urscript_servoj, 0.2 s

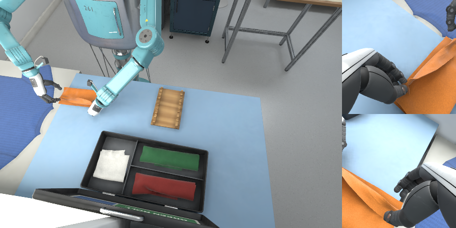R joints 59 48 -74 100 60 -60 58, 468 -179 920, -31 28 -91, 95 4 -31, 42, tips 15 19 124, 21 75 125, 4 75 125. L joints 77 16 -109 58 122 -43 18, 482 12 884, -60 -38 -70, -79 40 47, 0, tips 15 -44 122, 22 -56 125, 4 -55 124. Torso joints 390. Base. Camera 894 441 1683, -46 -4 -89, -14 99 3
servoj([1.0273, 0.8406, -1.2919, 1.7474, 1.0391, -1.0410, 1.0055]) # right
rq_move(145) # right
set_thumb([0.015, 0.019, 0.124]) # right
set_index([0.021, 0.075, 0.125]) # right
set_middle([0.004, 0.075, 0.125]) # right
servoj([1.3429, 0.2714, -1.8980, 1.0126, 2.1241, -0.7425, 0.3183]) # left
rq_move(255) # left
set_thumb([0.015, -0.044, 0.122]) # left
set_index([0.022, -0.056, 0.125]) # left
set_middle([0.004, -0.055, 0.124]) # left
set_torso([0.390])
set_base([0.000, 0.000, 0.0000])

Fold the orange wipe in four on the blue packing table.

servoj([1.0101, 0.8251, -1.3131, 1.8654, 0.7943, -1.1274, 1.2399]) # right
rq_move(123) # right
set_thumb([0.015, 0.015, 0.124]) # right
set_index([0.021, 0.078, 0.125]) # right
set_middle([0.004, 0.078, 0.125]) # right
set_thumb([0.017, -0.056, 0.117]) # left
set_index([0.020, -0.045, 0.121]) # left
set_middle([0.004, -0.052, 0.123]) # left
